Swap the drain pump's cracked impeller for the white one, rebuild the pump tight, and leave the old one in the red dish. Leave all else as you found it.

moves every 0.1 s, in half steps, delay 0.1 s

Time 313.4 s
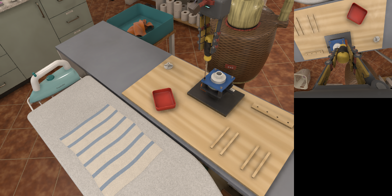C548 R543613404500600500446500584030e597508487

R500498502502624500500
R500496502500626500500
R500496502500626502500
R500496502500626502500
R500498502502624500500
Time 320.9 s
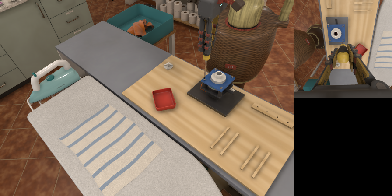C548 R542613404500600500439500421030e596509486

R503508503498372499500
R503508503498372499500
R503508503498372499500
R502508501500380498500
R500508502500420498500
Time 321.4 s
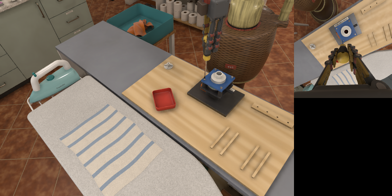C548 R542613404500600500541500409030e596509486

R500508502500464500500
R501508504
R501508504498498500500
hold
hold
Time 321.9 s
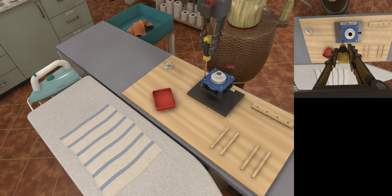C548 R543613404500600501571501429030e596509486

R501500504
R501492504500508500500
R502492501500548500500
R503492497500592500500
R504494499500620500500
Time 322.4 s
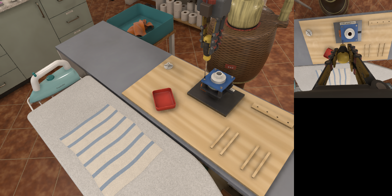C548 R543613404500600501567501426030e596508487

R502494500500626500500
R499496502500626500500
R499496504500626500500
R499498504500626500500
R499498504500618502500
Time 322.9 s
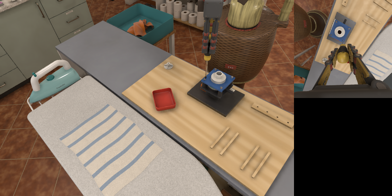C548 R543612403500600500461500408030e596508487

R499500504500576502500
R500500502500532500500
R500506502
R500508502500492500500
R500508502500452500500
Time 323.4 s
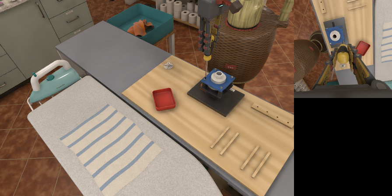C548 R543613403500600500418500443030e596509486

R500508502500406500500
R500508502500380500500
R500508502500372500500
R501508504498372500500
R501508504498372499500
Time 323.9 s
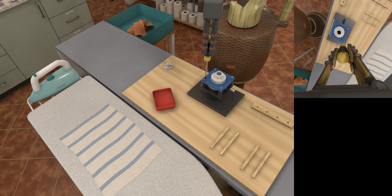C548 R543613403500600501478501403030e596509486

R500508502498372499500
R500508502498380500500
R500508502498420500500
hold
hold
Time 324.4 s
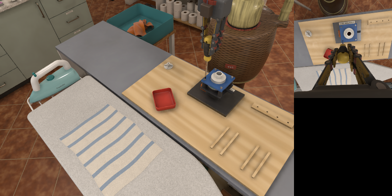C548 R543613403500600501566501424030e596509486

hold
R501500504
R501492506498506500500
R499492504498546500500
R498492500500592500500
R498494500500620500500
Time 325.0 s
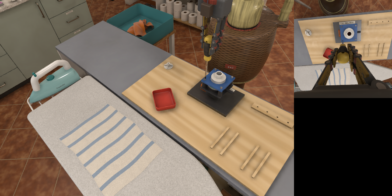C548 R543613403500600500562500421030e597508487

R499494502500626500500
R499496506500626500500
R499496506500626500500
R499496506502626500500
R501496504502618500500
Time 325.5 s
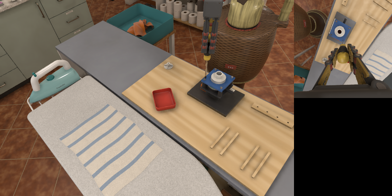C548 R543612403500600500461500408030e596508487

R501500504500576500500
R501504504500532502500
R501506504
R500508502500492500500
R500506502500452498500
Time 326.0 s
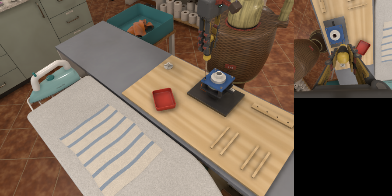C548 R543613404500600501418500443030e596508487

R500506500500406498500
R500506500500380498500
R502504500500372498500
R502504501500372498500
R504504501500372498500
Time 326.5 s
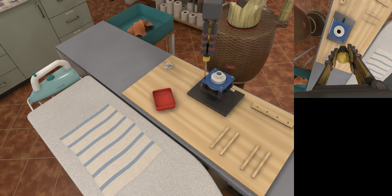C548 R542614403499600501478500402030e596509486

R502504501500372498500
R502504501499380496500
R502502501499422496500
R502502501500466498500
hold
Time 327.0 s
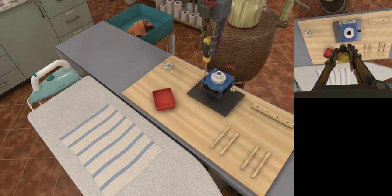C548 R542614403499600500568501427030e596509486

hold
R501502504500452498500
R501502506500404498500
R503502505498376499500
R503502505500372498500
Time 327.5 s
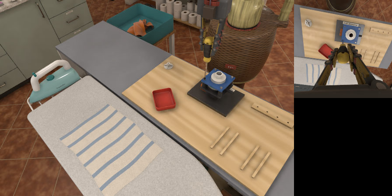C548 R543614403499600500583501445030e596509486

R503502505500372498500
R503502505500372498500
R503502505500372498500
R503502505500372498500
R503502505500372498500
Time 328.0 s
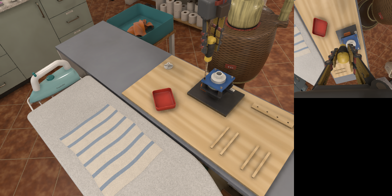C548 R543614403500600500587500548030e596509487

R501502506500372498500
R501502506500372498500
R501502506500372498500
R501502506500372498500
R501500506500380498500
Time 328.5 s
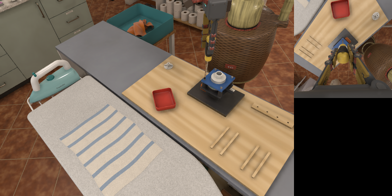C548 R543614404500600500497500600030e596509487

R501496506500422498500
R501492506500474498500
R503492503500542498500
R503492503500592500500
R502494501502620500500
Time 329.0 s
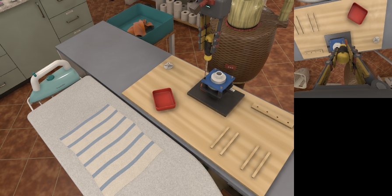C548 R543613404500600500444500583030e597508487

R502496500502626500500
R500498498502626500500
R500498498500626502500
R500496500500626502500
R500496502500626500500
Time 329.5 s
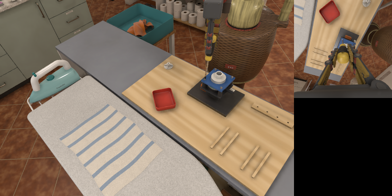C548 R543613403500600501545499589030e596509487

R499496502500626500500
R496496501500626500500
R496496501502626500500
R498496500502626500500
R499498502502626501500
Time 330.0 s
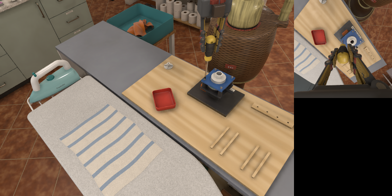C548 R543613403500600500600500501030e596509487

R497496503500624502500
R497496505500626500500
R497496505500626500500
R499498504500626500500
R499498504500626502500
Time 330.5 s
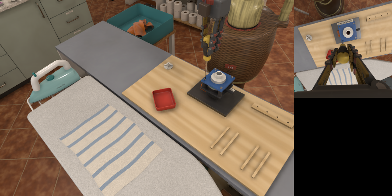C548 R542613403500600500556500417030e596509486

R499496504502626500500
R501496504502626500500
R501496504500626500500
R501498506500618502500
R501502506500578500500
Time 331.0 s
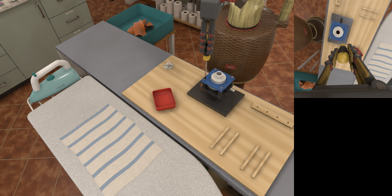C548 R542613403500600501443501418030e596509486

R501506504500532500500
R500506502
hold
hold
hold
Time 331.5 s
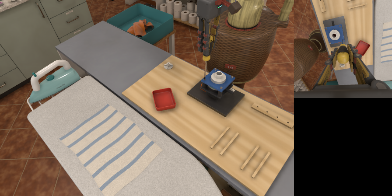C548 R542614404499600500419500442030e596509487

R501502504500452498500
R500502502500402498500
R502502501500374498500
R502502500500372500500
R502502501500372498500
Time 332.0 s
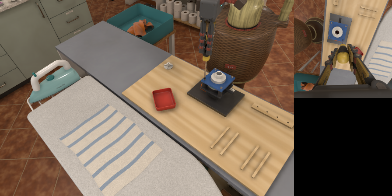C548 R542614403499600500459500409030e596509486

R502502501500372498500
R502502501500372498500
R504502501500372498500
R505502503500372498500
R505502503500372498500
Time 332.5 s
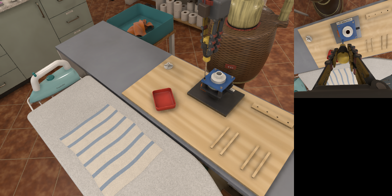C548 R542614403499600500552500415030e596509486

R505502503500372498500
R503502503500372498500
R503502505500372498500
R503502505500372498500
R503502505500372500500
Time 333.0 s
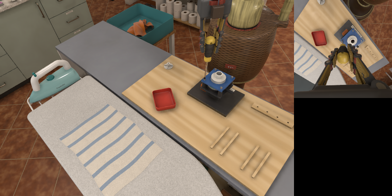C548 R543614403500600499598500517030e596509486

R503502505500372500500
R501502506500372500500
R502502508500372500500
R501502506500372500500
R499502506500372500500
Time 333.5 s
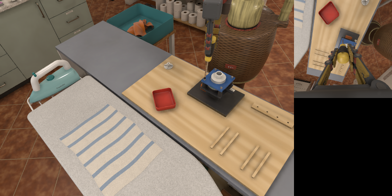C548 R543614403500600500530500595030e596509487

R499502506500372498500
R499500506500380498500
R499496506500420500500
R501492504500472500500
R503492503500540500500
